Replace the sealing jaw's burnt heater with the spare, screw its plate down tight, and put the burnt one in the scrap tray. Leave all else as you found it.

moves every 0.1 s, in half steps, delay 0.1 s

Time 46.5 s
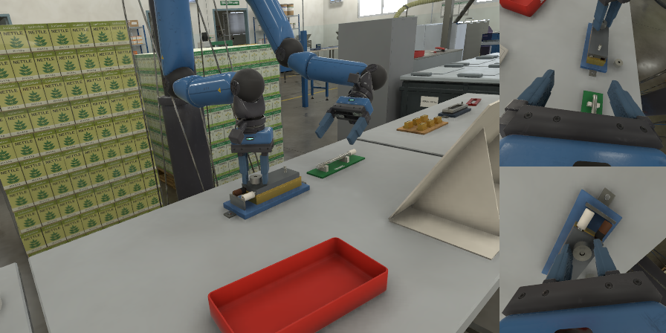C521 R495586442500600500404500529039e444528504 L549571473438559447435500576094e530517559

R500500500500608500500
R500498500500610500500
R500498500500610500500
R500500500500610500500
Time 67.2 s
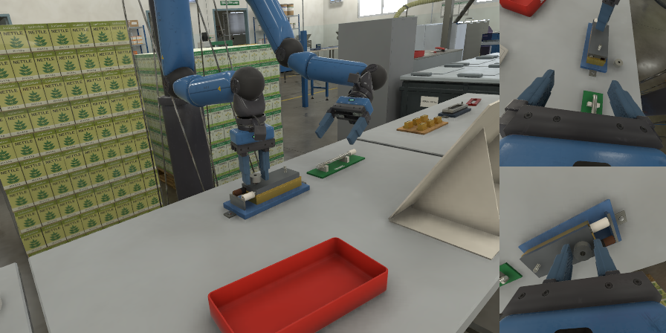C521 R495585442500600500405500469039e444528504 L549571473438559447435500576094e530517559

R500500500500600500500
R500498500500600500500
R498498501500600500500
R498500501500600500500
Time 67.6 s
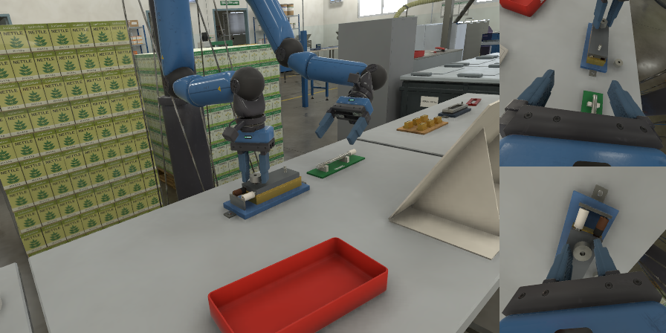C521 R495585442500600500410500543039e444528504 L549571473438559447435500576094e530517559

R500500500500602500500
R500500500500602500500
R500500500500600500500
R500500500500600500500
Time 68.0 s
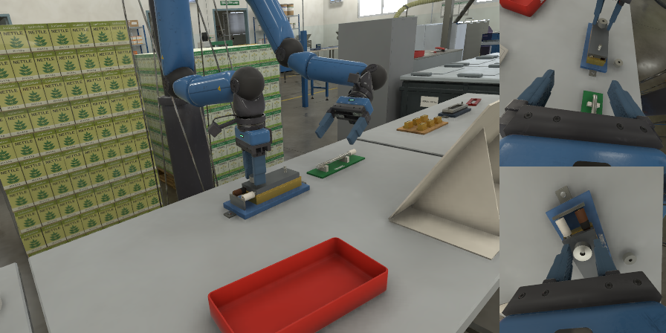C521 R494585442500600500465500594039e444528504 L549571473438559447435500576094e530517559

R500500500500600500500
R500498500500600500500
R500498500500600500500
R500500500500602500500
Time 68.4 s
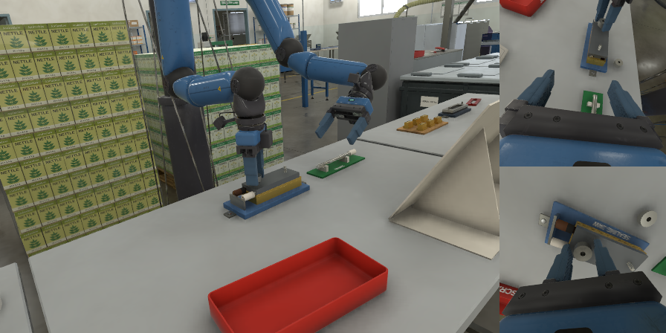C521 R494585442500600500540500592039e444528504 L549571473438559447435500576094e530517559

R500500500500602500500
R500500500499600498500
R500500500499594498481
R498500501500560500500
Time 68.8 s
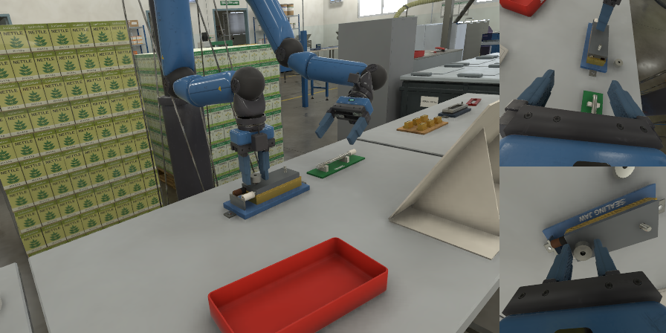C521 R495585442500600500593500538039e444528504 L549571473438559447435500576094e530517559

R498498501500524500500
hold
R500500500
hold
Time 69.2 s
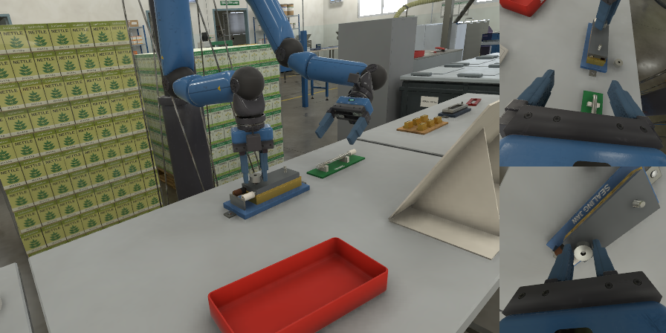C521 R495585442500600500599500510029e444528504 L549571473438559447435500576094e530517559

hold
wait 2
R500500500500458500500
R500500500501414502500
R499500498501400502500
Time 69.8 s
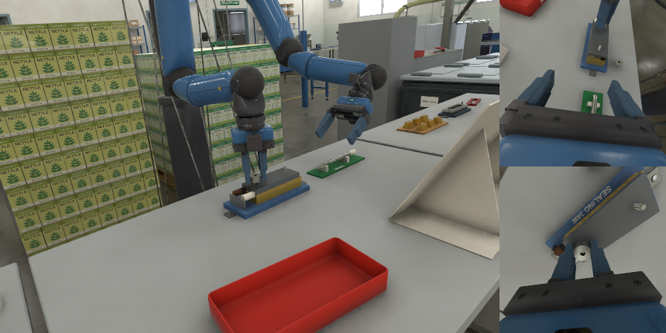C521 R495585442500600500597500523028e444528504 L549571473438559447435500576094e530517559

R499500498500400500500
R500500500500398500500
R500500500500398500500
R500500500500398500500
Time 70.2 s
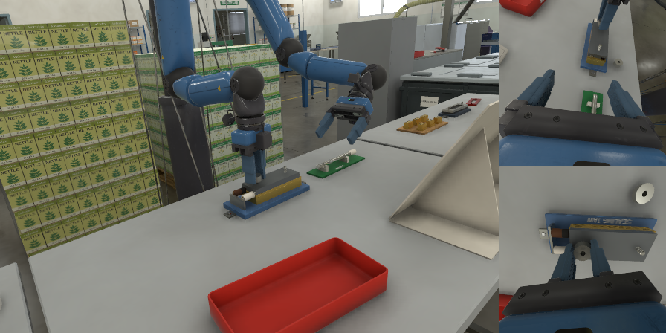C521 R495584442500600500554500584028e444528504 L549571473438559447435500576094e530517559

R500500500498398501500
R500500500498398501500
R498500501500400500500
R498500501500400500500
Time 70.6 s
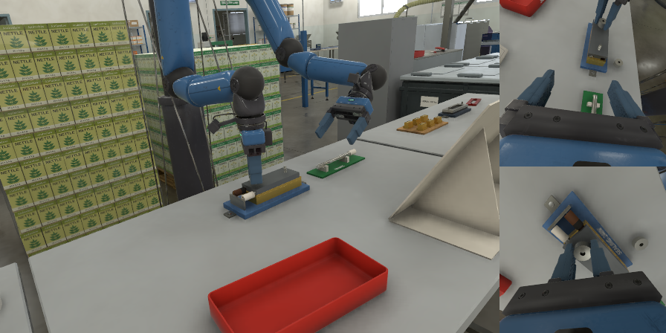C521 R495584442500600500479500598028e444528504 L549571473438559447435500576094e530517559

R498500501498398501500
R498500501500398500500
R500500500500398500500
R500500500500400500500
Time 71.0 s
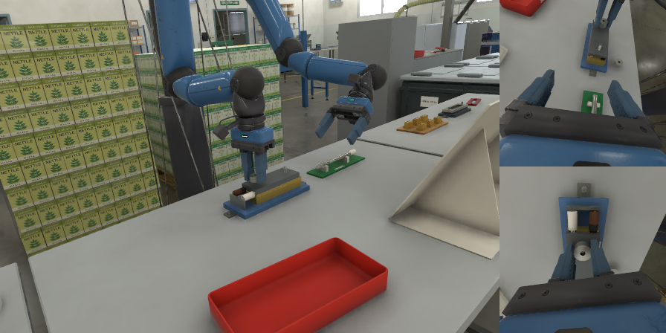C521 R495584442500600500417500556028e444528504 L549571473438559447435500576094e530517559

R500498500500400500500
R498496501500398500500
R498494501498406501500
R498496501498442501500
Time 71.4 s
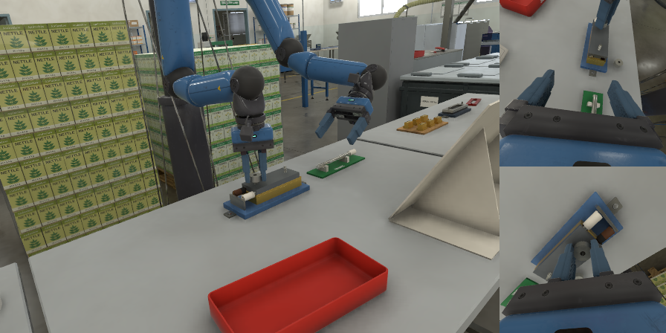C521 R495584442500600500402500482028e444528504 L549571473438559447435500576094e530517559

R498498501500480500500
hold
hold
R500494500
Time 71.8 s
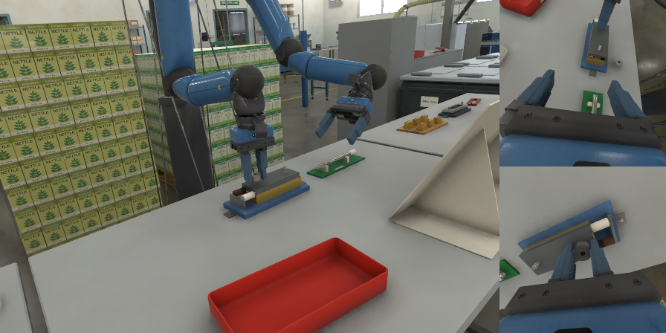C521 R495584442500600500410500457028e444528504 L549571473438559447435500576094e530517559

R500488500
R500476500
R503466497500506500500
R522472479500534500500
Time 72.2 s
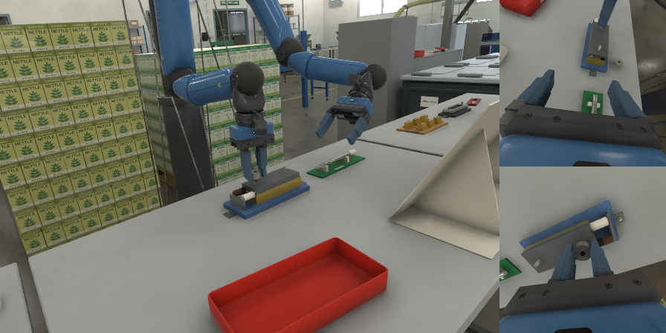C521 R495581442500600500410500457028e444528504 L549571473438559447435500576094e530517559

R543484455500564500500
R560502438500584500500
R565518434500596500500
R546550453500600500500
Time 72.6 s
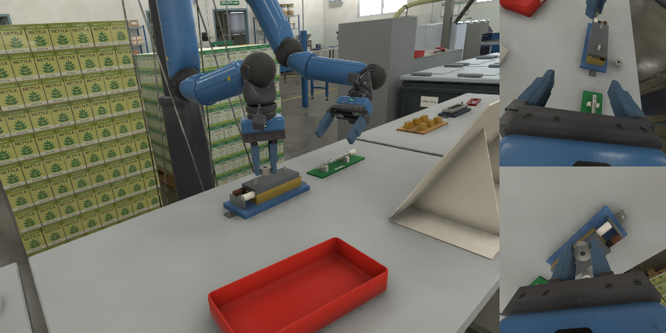C521 R503578434500600500400500499028e452529494 L549571473439559447435500576094e530517559

R523578478499598498500
R506582495499578498500
R500568500499554498500
R497544503499528498500
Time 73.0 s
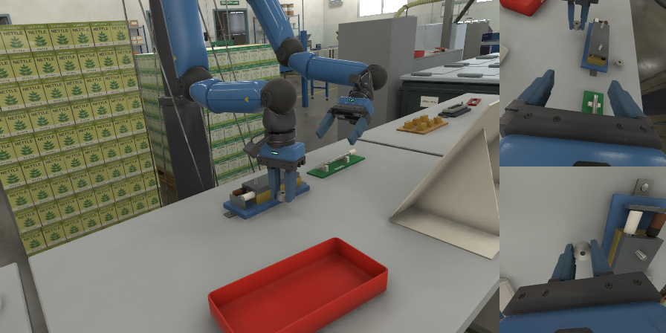C521 R510592427499600500422499563028e458529487 L549571473438559447435500576094e530517559

R498524501499508498517
R498510501
R500502500500500500500
hold
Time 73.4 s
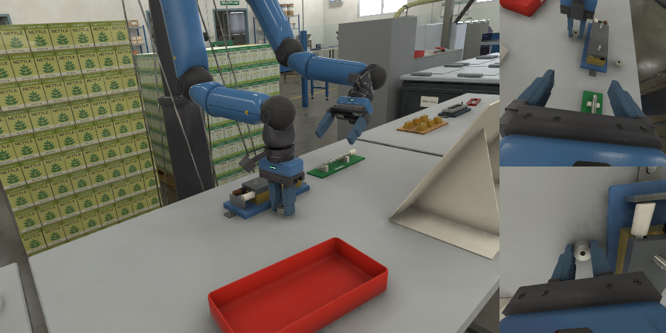C521 R510599427500600500431500572028e458529487 L549571473438559447435500576094e530517559

hold
hold
hold
hold
R500494500
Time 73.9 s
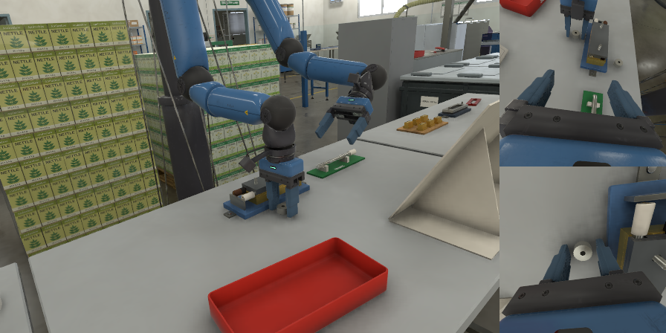C521 R510599427500600500431500572045e458529487 L549571473438559447435500576094e530517559

R500488500
R500476500
R494466500498500501481 L497500500
R477452491492502509500 L485500494
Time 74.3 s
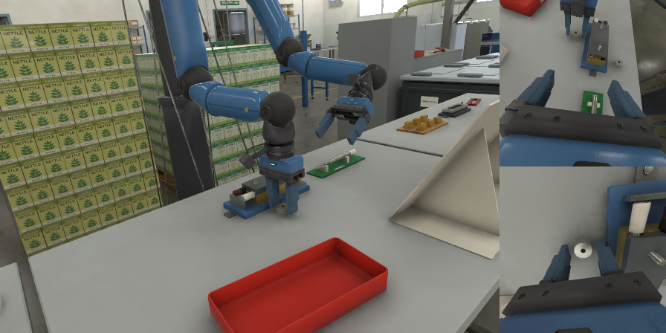C521 R510596427500600500431500572045e458529487 L549571473438559447435500576094e530517559

R452444480486504520500 L467498486
R428452467476504531500 L444498474498502501500
R409464457470504539500 L424500462497504503500
R402468455467506541500 L413500459
